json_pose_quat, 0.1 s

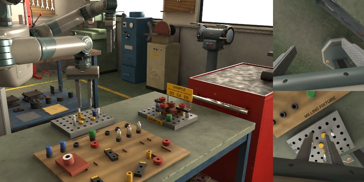R 516 -309 121, 0 1 -100, -99 -10 0, 31. L 555 259 273, 0 0 -100, 0 -100 0, 128. Base. Camera 784 -1407 540, -4 95 -31, 100 5 1
{"right": {"position": [0.516, -0.309, 0.121], "rotation": [0.004, -0.743, 0.669, 0.002], "gripper": 0.031}, "left": {"position": [0.555, 0.259, 0.273], "rotation": [0.000, 1.000, 0.000, -0.001], "gripper": 0.128}, "base": [0.000, 0.000, 0.000]}

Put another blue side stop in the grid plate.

{"right": {"position": [0.505, -0.377, 0.121], "rotation": [0.000, -0.763, 0.646, -0.001]}}
